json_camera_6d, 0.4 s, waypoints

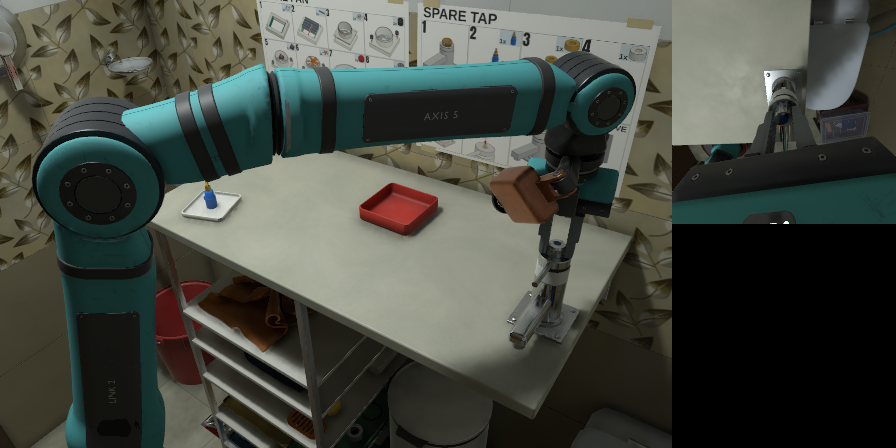R 312 30 784, 7 82 56, 89 20 -41, 23. Camera 629, -7 -82 -56
{"arm": {"position": [0.312, 0.030, 0.784], "rotation": [0.455, -0.530, 0.715, 0.887, 0.203, -0.414], "gripper": 0.023}}

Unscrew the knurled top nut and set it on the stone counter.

{"arm": {"position": [0.312, 0.027, 0.782], "rotation": [-0.461, -0.474, 0.750, 0.885, -0.314, 0.345], "gripper": 0.000}}
